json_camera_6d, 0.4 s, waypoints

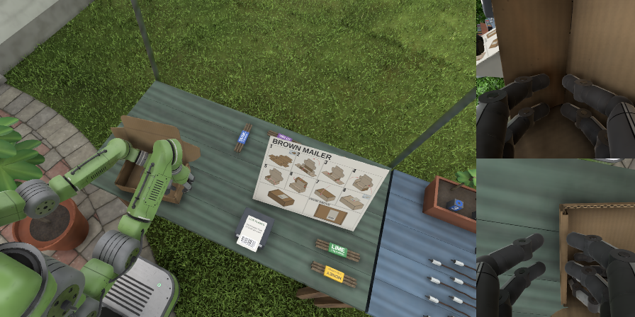R -222 102 1047, -3 48 88, -97 -22 8, 24, tips 18 -20 147, 18 20 147, -18 18 146, -18 -20 147. L -247 65 1149, 83 40 39, -52 32 79, 13, tips 18 14 147, 18 -14 147, -18 -14 146, -18 14 147. Base. Camera 1079, 3 -48 -88
{"right": {"position": [-0.222, 0.102, 1.047], "rotation": [-0.230, 0.852, -0.470, -0.973, -0.217, 0.083], "gripper": 0.024, "thumb": [0.018, -0.020, 0.147], "index": [0.018, 0.020, 0.147], "middle": [-0.018, 0.018, 0.146], "ring": [-0.018, -0.020, 0.147]}, "left": {"position": [-0.247, 0.065, 1.149], "rotation": [-0.194, 0.860, -0.472, -0.521, 0.318, 0.793], "gripper": 0.013, "thumb": [0.018, 0.014, 0.147], "index": [0.018, -0.014, 0.147], "middle": [-0.018, -0.014, 0.146], "ring": [-0.018, 0.014, 0.147]}, "base": [0.000, 0.000, 0.000]}

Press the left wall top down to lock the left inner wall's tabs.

{"right": {"position": [-0.217, 0.112, 1.062], "rotation": [-0.231, 0.851, -0.472, -0.973, -0.217, 0.083], "gripper": 0.024, "thumb": [0.018, -0.020, 0.147], "index": [0.018, 0.020, 0.147], "middle": [-0.018, 0.020, 0.146], "ring": [-0.018, -0.020, 0.146]}, "left": {"position": [-0.247, 0.066, 1.150], "rotation": [-0.196, 0.857, -0.477, -0.522, 0.321, 0.790], "gripper": 0.013, "thumb": [0.018, 0.015, 0.146], "index": [0.018, -0.014, 0.147], "middle": [-0.018, -0.015, 0.147], "ring": [-0.018, 0.020, 0.148]}, "base": [0.000, 0.000, 0.000]}
